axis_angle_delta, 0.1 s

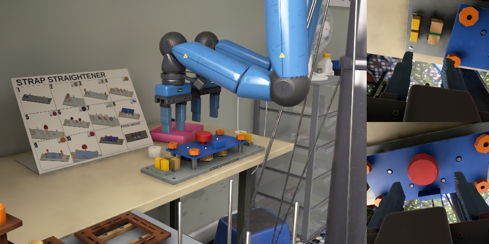R 324 36 130, 0 0 -100, -29 -96 0, 72. L 337 217 131, 0 0 -100, -29 -96 0, 42. Base. Camera -185 1143 404, 46 -86 -24, -88 -47 0

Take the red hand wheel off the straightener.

right position: 0.0 0.0 -1.8
left position: 0.0 0.0 -1.8
base: 0.0 0.0 0.0
